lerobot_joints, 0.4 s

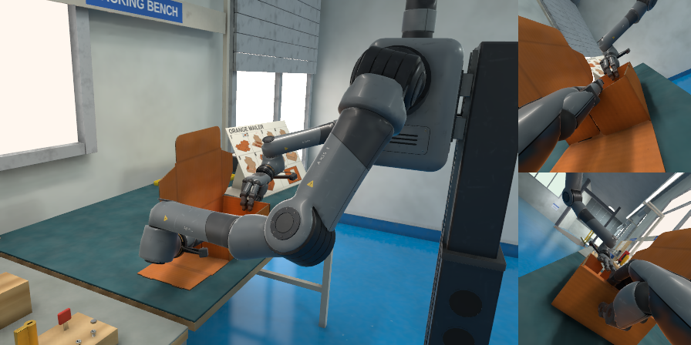R joints 26 57 -44 87 136 -57 -95, 488 -156 878, 3 52 -86, 5 85 52, 9, tips 17 47 120, 26 72 125, 6 72 125, -14 42 56. L joints 13 32 -21 82 104 -63 -76, 498 111 831, -2 -54 -84, -28 81 -52, 26, tips 56 -104 74, 33 -140 100, 6 -153 101, -22 -143 98. Torso joints 749. Base. Camera -16 931 1299, 39 -89 -24, -91 -41 4
{"right_j1.pos": 26.0, "right_j2.pos": 57.5, "right_j3.pos": -44.3, "right_j4.pos": 86.6, "right_j5.pos": 136.0, "right_j6.pos": -56.8, "right_j7.pos": -94.6, "right_grip.pos": 9, "right_thumb_x.pos": 16.8, "right_thumb_y.pos": 46.6, "right_thumb_z.pos": 119.8, "right_index_x.pos": 25.8, "right_index_y.pos": 71.9, "right_index_z.pos": 124.8, "right_middle_x.pos": 5.6, "right_middle_y.pos": 72.0, "right_middle_z.pos": 125.0, "right_ring_x.pos": -13.5, "right_ring_y.pos": 42.5, "right_ring_z.pos": 56.4, "left_j1.pos": 12.6, "left_j2.pos": 31.9, "left_j3.pos": -20.8, "left_j4.pos": 82.0, "left_j5.pos": 104.0, "left_j6.pos": -63.4, "left_j7.pos": -75.6, "left_grip.pos": 27, "left_thumb_x.pos": 55.6, "left_thumb_y.pos": -103.9, "left_thumb_z.pos": 73.6, "left_index_x.pos": 32.9, "left_index_y.pos": -139.7, "left_index_z.pos": 100.4, "left_middle_x.pos": 5.6, "left_middle_y.pos": -153.1, "left_middle_z.pos": 101.3, "left_ring_x.pos": -21.7, "left_ring_y.pos": -143.1, "left_ring_z.pos": 97.8, "t1.pos": 749.0, "forward.pos": 0.0, "left.pos": 0.0, "turn_left.pos": 0.0}

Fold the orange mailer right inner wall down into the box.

{"right_j1.pos": 27.4, "right_j2.pos": 58.2, "right_j3.pos": -45.9, "right_j4.pos": 88.1, "right_j5.pos": 133.8, "right_j6.pos": -55.1, "right_j7.pos": -91.8, "right_grip.pos": 0, "right_thumb_x.pos": 16.9, "right_thumb_y.pos": 46.0, "right_thumb_z.pos": 119.5, "right_index_x.pos": 25.8, "right_index_y.pos": 72.8, "right_index_z.pos": 124.8, "right_middle_x.pos": 5.6, "right_middle_y.pos": 72.8, "right_middle_z.pos": 124.9, "right_ring_x.pos": -13.4, "right_ring_y.pos": 42.5, "right_ring_z.pos": 57.2, "left_j1.pos": 13.4, "left_j2.pos": 31.6, "left_j3.pos": -21.5, "left_j4.pos": 80.2, "left_j5.pos": 103.6, "left_j6.pos": -63.6, "left_j7.pos": -75.0, "left_grip.pos": 26, "left_thumb_x.pos": 50.4, "left_thumb_y.pos": -105.3, "left_thumb_z.pos": 74.6, "left_index_x.pos": 32.9, "left_index_y.pos": -142.3, "left_index_z.pos": 96.9, "left_middle_x.pos": 5.6, "left_middle_y.pos": -152.5, "left_middle_z.pos": 101.2, "left_ring_x.pos": -20.7, "left_ring_y.pos": -137.6, "left_ring_z.pos": 103.3, "t1.pos": 748.6, "forward.pos": 0.0, "left.pos": 0.0, "turn_left.pos": 0.0}
